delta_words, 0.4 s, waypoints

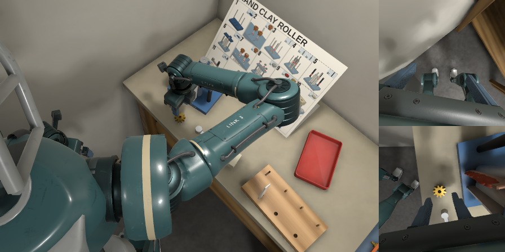R -2 909 526, 0 100 1, 58 -1 82, 44. L -349 959 378, 2 99 17, 99 1 -13, 110. Base. Camera 981, 3 89 45, 100 -3 0

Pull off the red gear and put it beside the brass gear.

R right 17 up 125 away 51 ccw 8 L right 0 B500500500
